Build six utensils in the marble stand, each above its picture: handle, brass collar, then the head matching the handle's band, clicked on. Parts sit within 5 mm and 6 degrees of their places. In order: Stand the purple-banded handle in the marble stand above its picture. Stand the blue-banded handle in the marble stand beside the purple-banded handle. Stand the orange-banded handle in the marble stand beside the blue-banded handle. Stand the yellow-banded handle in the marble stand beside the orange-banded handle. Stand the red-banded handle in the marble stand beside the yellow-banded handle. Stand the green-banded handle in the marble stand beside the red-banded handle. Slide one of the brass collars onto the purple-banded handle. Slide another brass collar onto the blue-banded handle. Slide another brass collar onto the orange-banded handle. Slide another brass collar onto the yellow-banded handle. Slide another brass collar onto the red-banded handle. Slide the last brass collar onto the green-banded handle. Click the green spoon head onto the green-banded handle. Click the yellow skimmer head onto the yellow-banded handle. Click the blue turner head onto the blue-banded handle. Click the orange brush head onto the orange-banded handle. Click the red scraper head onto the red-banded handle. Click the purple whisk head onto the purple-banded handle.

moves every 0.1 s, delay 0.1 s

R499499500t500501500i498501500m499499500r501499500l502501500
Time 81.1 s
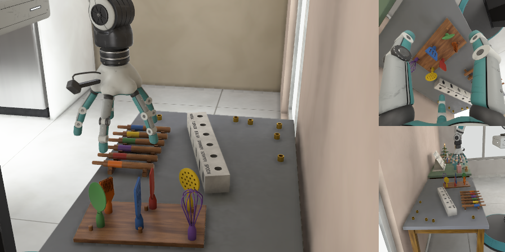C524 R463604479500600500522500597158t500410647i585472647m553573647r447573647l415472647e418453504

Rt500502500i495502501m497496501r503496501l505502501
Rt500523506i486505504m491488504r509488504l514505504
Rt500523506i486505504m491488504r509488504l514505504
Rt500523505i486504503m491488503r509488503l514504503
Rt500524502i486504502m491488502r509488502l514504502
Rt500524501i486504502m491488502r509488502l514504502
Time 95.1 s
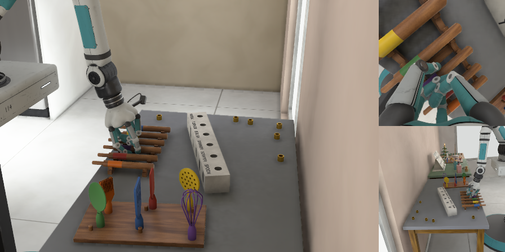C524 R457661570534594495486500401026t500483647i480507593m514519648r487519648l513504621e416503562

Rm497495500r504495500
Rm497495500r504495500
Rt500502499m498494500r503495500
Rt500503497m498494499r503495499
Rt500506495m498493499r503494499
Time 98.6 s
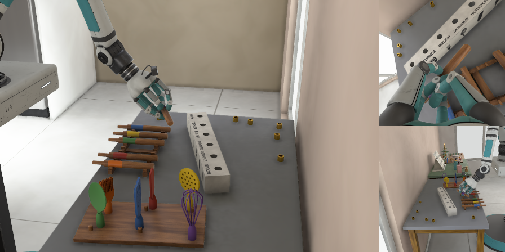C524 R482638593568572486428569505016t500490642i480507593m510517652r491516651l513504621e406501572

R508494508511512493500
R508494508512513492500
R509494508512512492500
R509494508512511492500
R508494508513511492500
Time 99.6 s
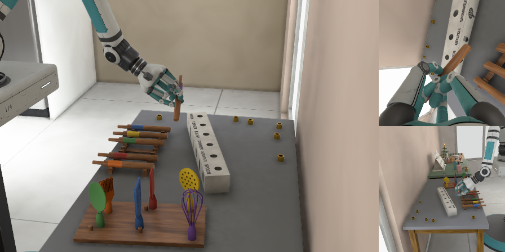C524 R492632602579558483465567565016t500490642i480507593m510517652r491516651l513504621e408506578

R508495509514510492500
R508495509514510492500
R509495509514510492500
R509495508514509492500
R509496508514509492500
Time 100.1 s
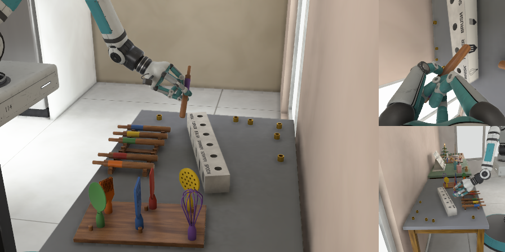C524 R498630608584551481489550586016t500490642i480507593m510517652r491516651l513504621e409510581

R509496508514509492500
R509496508514509492500
R509497508515508492500
R509498509515508492500
R508499509514508492500
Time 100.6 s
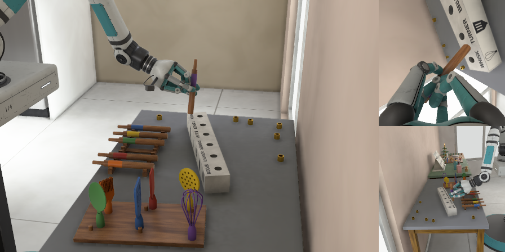C524 R503628613587544480510524596016t500490642i480507593m510517652r491516651l513504621e411514585

R508501508514507492500
R506503506512506493500
R504504504510505495500
R502505502507503496500
R500504500505502497500
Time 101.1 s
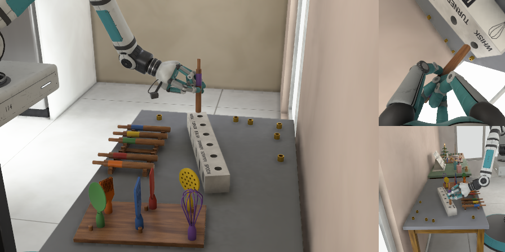C524 R508629617590538478524498597016t500490642i480507593m510517652r491516651l513504621e414520589

R499502500
hold
hold
hold
R501502497504500501500
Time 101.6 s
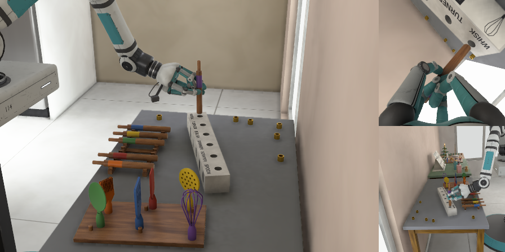C524 R508631617590537478526493596016t500490642i480507593m510517652r491516651l513504621e414522589

R502505496508500502500
R501507497506500501500
R500509498503500500500
R499515499
R499520499
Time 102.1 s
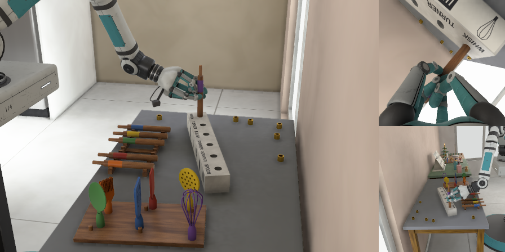C524 R509635617590540481526486595016t500490642i480507593m510517652r492516651l513504621e416523589

R499520499
R499517499
R499510499
hold
hold
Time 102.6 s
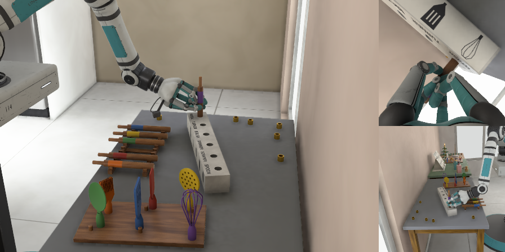C524 R509644616590540481526486595016t500490642i480507593m510517652r492516651l513504621e419530592

hold
Rt500490502m504504501r496504501
Rm506504501r494503501
Rt500490501m506503500r493503500
Rt500493500m505504500r495504500
Rt500499500m504505500r497505500
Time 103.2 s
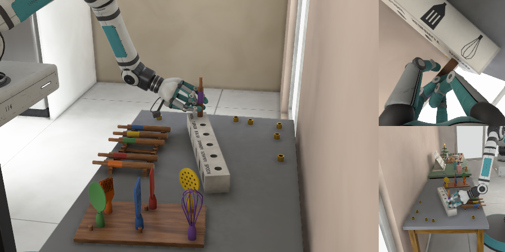C524 R509644616590540481526486595028t500481643i480507593m515520653r486518652l513504621e419530592

Rt500502500m503505500r497506500
Rt500503501m503505500r497505500
Rm503505499r496505499
Rt500499502
Rt500498503m501502499r499501499
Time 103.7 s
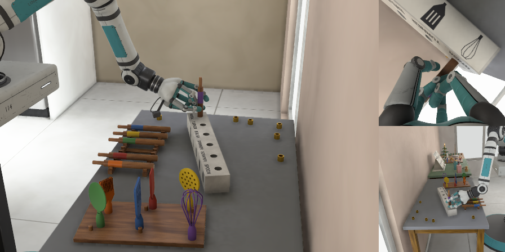C524 R509644616590540481526486595040t500481644i480507593m519526652r482525651l513504621e419530592

Rt500497502m499499498r501499498
Rr502498498
R497498500m498498498r502498498
R490492501m498497498r502498498
R482485504501501500500m498497498
R478483507503504500500m499498498
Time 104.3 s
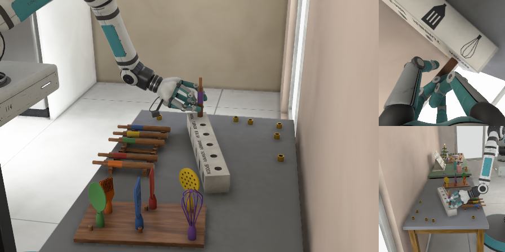C524 R507643617590540481526486595039t500477646i480507593m518525649r483524648l513504621e418528592

R480486509506507499500
R489493510509510498500
R496498510512512498500
R499501508513513499500
R500501506512513498500
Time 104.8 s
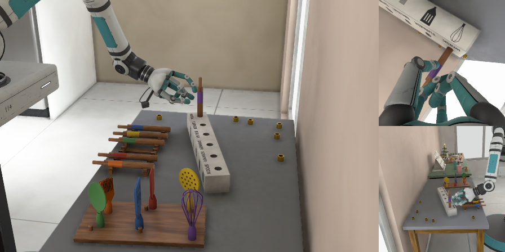C524 R499638622587542474539472588037t500477646i480507593m517523647r484523647l513504621e412525595

R500501506512513498500
R500501506512513498500
R500501506512513498500
R501501506512513499500
R501501506512513499500
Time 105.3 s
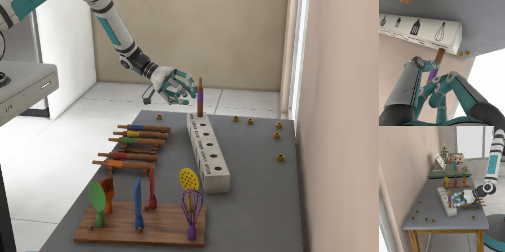C524 R500639625580547463558452566037t500477646i480507593m517523647r484523647l513504621e412530597

R500502506512513498500
R500501506512513498500
R500501506512513498500
R501502505512513498500
R501502505513513498500
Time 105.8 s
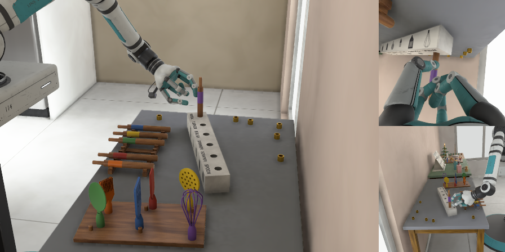C524 R500641629571554455570439537037t500477646i480507593m517523647r484523647l513504621e413534599

R500501505513513498500
R500502505512513498500
R500502505512512498500
R500501505512512499500
R500501505512513499500
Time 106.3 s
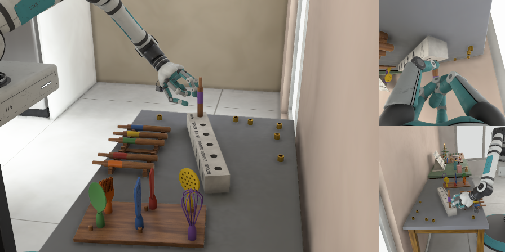C524 R500643632562563453572431503037t500477646i480507593m517523647r484523647l513504621e415537599

R500502505512513498500
R499502505512513498500
R499502505512513498500
R500502505511512498500
R499501504510510499500
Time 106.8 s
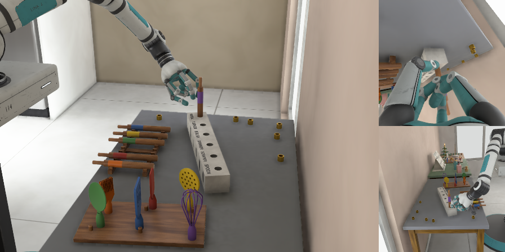C524 R500645635552572454567432469037t500477646i480507593m517523647r484523647l513504621e416539599

R499501503508507499500
R499500502505505499500
R499500501
R499499500501501500500
hold
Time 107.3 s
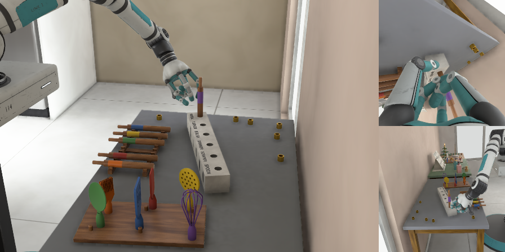C524 R500646637547577457561436453037t500477646i480507593m517523647r484523647l513504621e417540599

hold
hold
hold
B496495500
B488486500
B479476500
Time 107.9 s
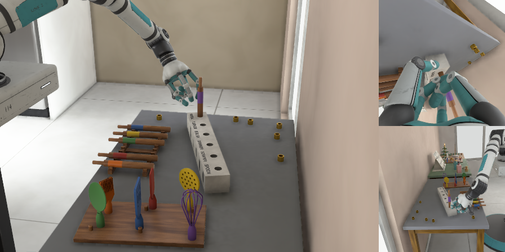C524 R499647637547577457561437453037t500477646i480507593m517523647r484523647l513504621e417540598

B472468500
B467461500
B463456500
B460454500
B459453499
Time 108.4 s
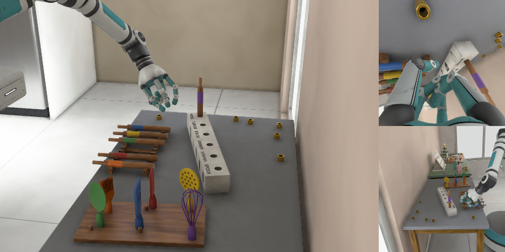C524 R477646620547577457561436453037t500477646i480507593m517523647r484523647l513504621e397539584

B461454499
B464458500
B469464500
B475471500
B482479500
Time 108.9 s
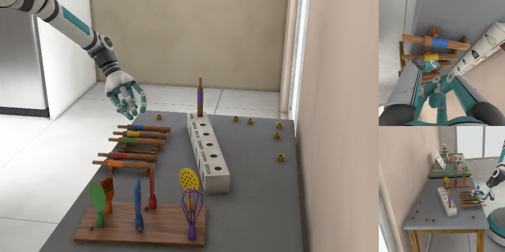C524 R452646602547577457561436453037t500477646i480507593m517523647r484523647l513504621e372540565

B490488500
hold
hold
hold
hold
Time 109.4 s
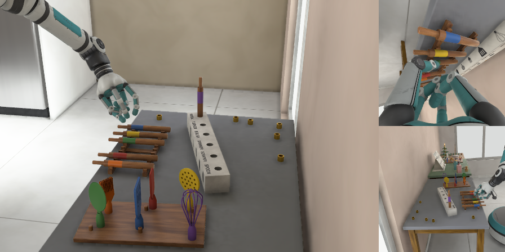C524 R448647599547577457561436453037t500477646i480507593m517523647r484523647l513504621e365540560

hold
hold
hold
hold
R504496503503503500500
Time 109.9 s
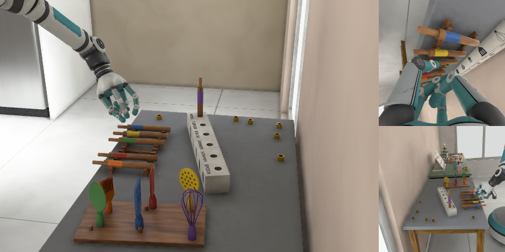C524 R448646599547577457561436453037t500477646i480507593m517523647r484523647l513504621e365540560

R509493506505506499500
R510493506508509498500
R509495505511511498500
R508495505512512498500
R507497504512513498500
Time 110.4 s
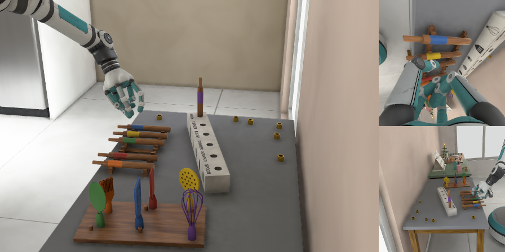C524 R453644602542582461551443435037t500477646i480507593m517523647r484523647l513504621e368542559

R507498504512513498500
R507499504513512498500
R507500504513512498500
R507500504512513498500
R506502504512513499500
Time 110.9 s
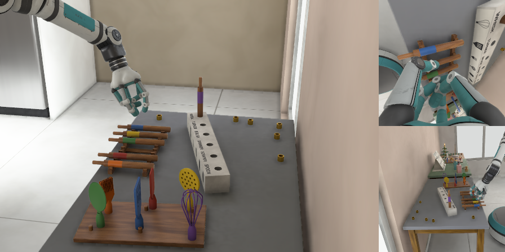C524 R457644605537589472531460414037t500477646i480507593m517523647r484523647l513504621e371542557

R506503503512512499500
R506503503512512498500
R505503503512513498500
R504504502512513498500
R504506502512513498500
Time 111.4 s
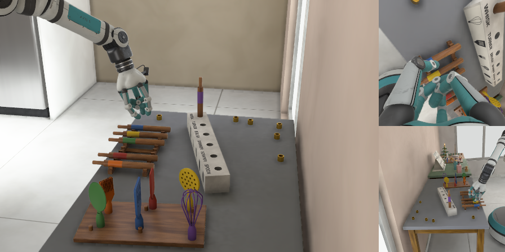C524 R461647608533593484507481402037t500477646i480507593m517523647r484523647l513504621e374543554

R503506502512512498500
R502506501510510498500
R501504500507507498500
R500503500505505499500
R500501500
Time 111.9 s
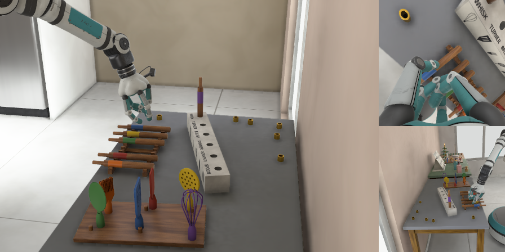C524 R463651609534594494488498401037t500477646i480507593m517523647r484523647l513504621e375542552

hold
hold
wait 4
R499497500
hold
R498498499
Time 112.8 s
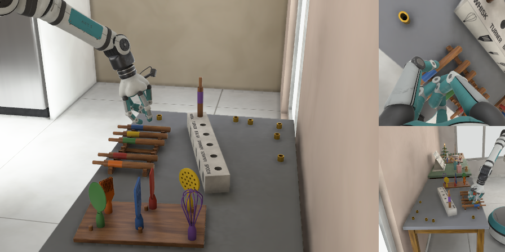C524 R463651609534594495486500401037t500477646i480507593m517523647r484523647l513504621e375542552

R498499499
R499500499
R499507499
R499514499
R499516499
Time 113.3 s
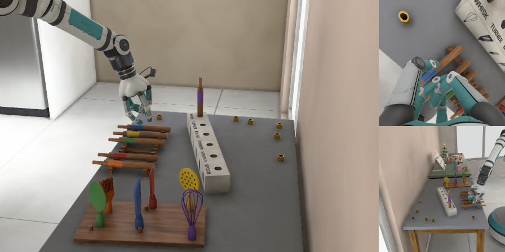C524 R463652609534594495486500401037t500477646i480507593m517523647r484523647l513504621e375543552

R499514500
R499513499
R499510499
R499505499
hold
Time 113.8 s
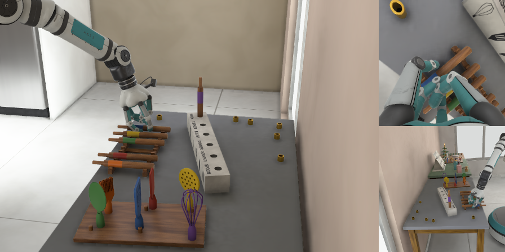C524 R463661609534594495486500401037t500477646i480507593m517523647r484523647l513504621e377549553

hold
Rt500507501m496495501r503495501
hold
Rt500505500m496495501r503495501
Rm496495500r504495500
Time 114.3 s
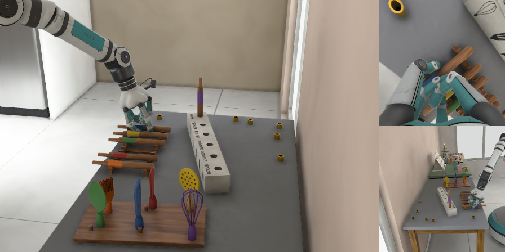C524 R463661609534594495486500401029t500482647i480507593m515520648r485520648l513504621e377549553

Rm496495500r504495500
Rm497495500r504495500
Rm497494500r503495500
Rt500501499m498494500r503495500
Rt500503498m498494500r503495500
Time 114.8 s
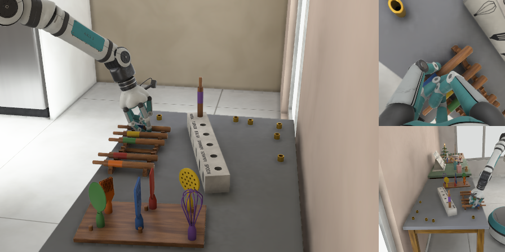C524 R463661609534594495486500401020t500483647i480507593m511516649r490515649l513504621e377549553

Rt500506496m497493499r503494499
Rt500508495m497492498r504493498
Rt500509494
R498497500t500510495
R498489500
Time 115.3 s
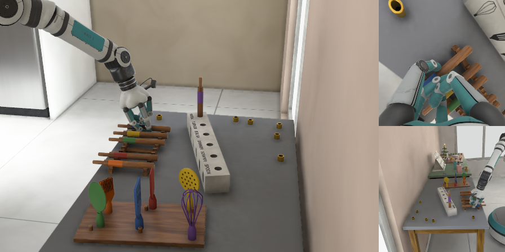C524 R463661609534594495486500401016t500484646i480507593m509514651r492512650l513504621e377549553

R500481499501500500500
R505477497504504501500
R510478495508508503500
R511482495511510504500
R509485496512512505500
